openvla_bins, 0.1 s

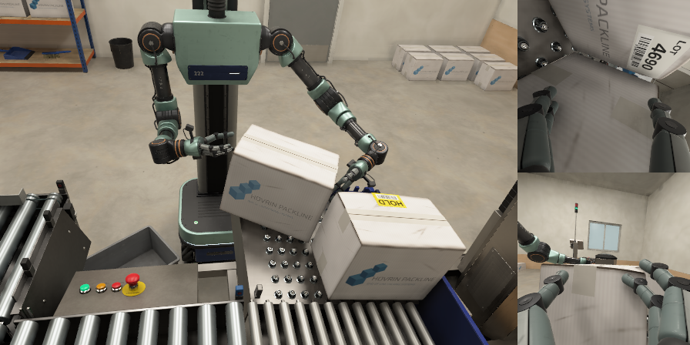R -101 -102 1190, 99 -13 -9, -1 51 -86, 89, tips 0 -60 145, 12 58 146, -12 34 149. L 278 56 1255, -73 55 -40, 15 -44 -89, 126, tips 0 74 146, 12 -74 147, -12 -75 147. Camera 1613, 7 -78 -62

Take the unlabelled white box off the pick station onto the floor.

128 128 128 128 127 128 197 128 128 128 128 128 128 128 132 128 129 128 128 127 127 128 255 128 129 127 128 128 128 128 128 128
